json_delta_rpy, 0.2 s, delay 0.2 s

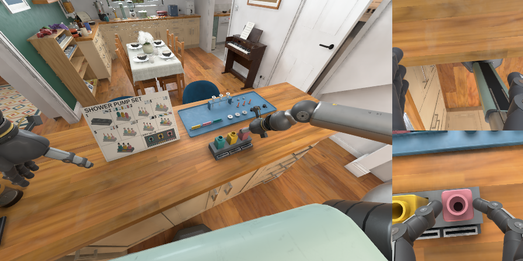R 545 -394 1054, 58 7 -81, 15 -99 3, 38, tips 0 -29 145, 23 99 132, 0 27 146, -23 99 132. L 376 330 1239, 0 0 -100, 0 -100 0, 126, tips 0 76 145, 23 -74 147, 0 -74 147, -23 -74 147. Base. Camera 131 -18 1589, 65 -14 -75, -22 -98 0

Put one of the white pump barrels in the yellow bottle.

{"right": {"position": {"x": 0.1, "y": -0.2, "z": 6.7}}}
